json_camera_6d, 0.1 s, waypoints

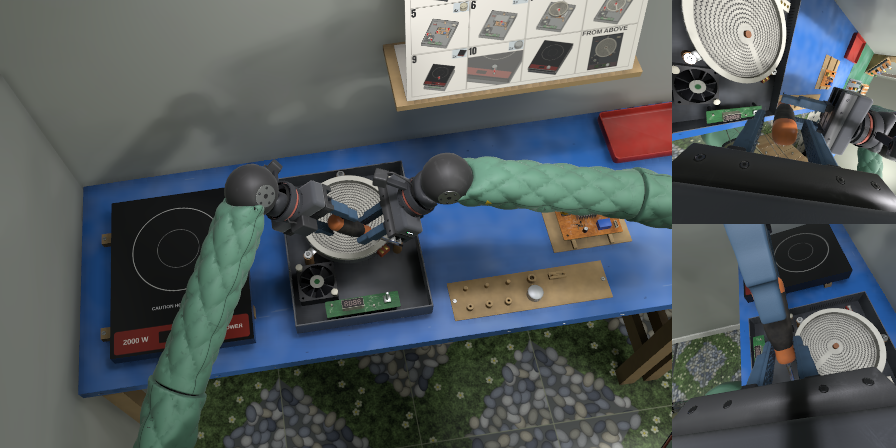R 52 12 1359, -66 43 61, -14 -88 46, 26. L 6 -3 1321, 69 24 68, 71 -42 -57, 52. Base. Camera 1415, -5 -46 -89
{"right": {"position": [0.052, 0.012, 1.359], "rotation": [-0.737, -0.220, -0.639, -0.140, -0.875, 0.463], "gripper": 0.026}, "left": {"position": [0.006, -0.003, 1.321], "rotation": [-0.146, -0.875, 0.462, 0.707, -0.419, -0.570], "gripper": 0.052}, "base": [0.000, 0.000, 0.000]}

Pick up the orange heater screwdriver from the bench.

{"right": {"position": [0.052, 0.012, 1.359], "rotation": [-0.736, -0.213, -0.643, -0.143, -0.879, 0.455], "gripper": 0.001}, "left": {"position": [0.030, 0.005, 1.344], "rotation": [-0.148, -0.875, 0.462, 0.708, -0.420, -0.568], "gripper": 0.052}, "base": [0.000, 0.000, -0.001]}
